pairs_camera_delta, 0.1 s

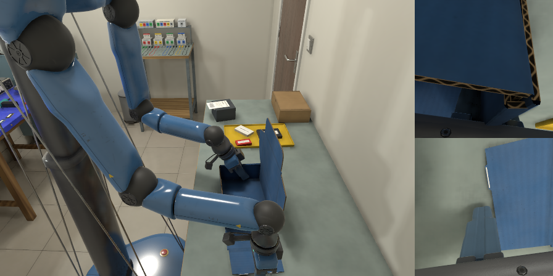R 143 365 733, 3 83 56, -4 -55 83, 0. L 147 145 1078, 55 68 48, -4 -55 83, 14. Base. Camera 745, -3 -83 -55

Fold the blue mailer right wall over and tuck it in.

R: position x=+2 y=+7 z=+6 rotation rx=-0.3 ry=+0.1 rz=-0.1 | L: position x=+3 y=+8 z=+8 rotation rx=+0.3 ry=+0.6 rz=-1.3 grip=-2 | base forward=+0 left=+0 turn_left=+0.0
